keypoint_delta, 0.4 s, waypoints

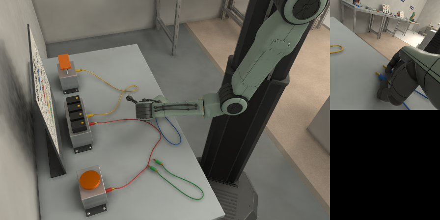R 3 1006 908, -14 94 32, 69 -14 71, 12, tips 22 34 128, 23 79 131, 8 52 90, -14 48 79. Base. Camera 1013, 4 74 67, 100 -5 0

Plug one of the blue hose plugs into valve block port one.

R499508501505500505495502495t500504500i501492500m500500500r500500500 B500500500
